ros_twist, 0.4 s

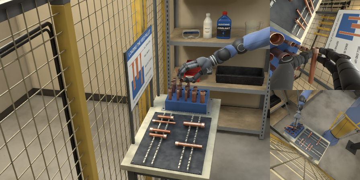R 853 -434 209, 69 58 -43, 22 40 89, 14, tips 0 -18 176, 15 20 178, -15 16 177. Base. Camera 140 1022 976, 52 -72 -46, -83 -55 -7

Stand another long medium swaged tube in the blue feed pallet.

twist: {linear: {x: 0.042, y: -0.146, z: 0.019}, angular: {x: 1.50, y: 0.77, z: -0.40}}
gripper: {position: 0.000}
thumb: {thumb_x: 0.000, thumb_y: 0.000, thumb_z: 0.000}
index: {index_x: 0.000, index_y: 0.000, index_z: 0.000}
middle: {middle_x: 0.000, middle_y: 0.000, middle_z: 0.000}
cmd_vel: {linear: {x: 0.000, y: 0.000}, angular: {z: 0.000}}
